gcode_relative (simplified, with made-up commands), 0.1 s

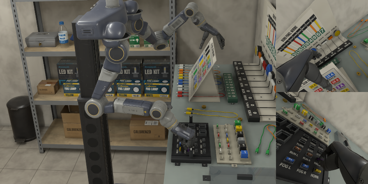R 391 -273 33, 8 -1 -100, 99 -11 8, 0, tips 15 40 123, 16 53 125, 6 45 63, -10 43 56, -22 42 51. L 510 302 322, 0 0 -100, -100 0 0, 96, tips 15 12 123, 21 -106 124, 4 -106 125, -13 -107 122, -28 -104 102. Base. Camera 406 -1758 1035, -14 89 -43, 99 13 -5

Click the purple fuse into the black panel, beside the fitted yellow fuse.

T1 G91 G1 X0.6 Y0.0 Z2.5 A0.0 B-0.2 C0.0 S0.0
T1 M100 (thumb) -1.5 -8.0 3.0
T1 M100 (index) -1.5 8.5 3.5
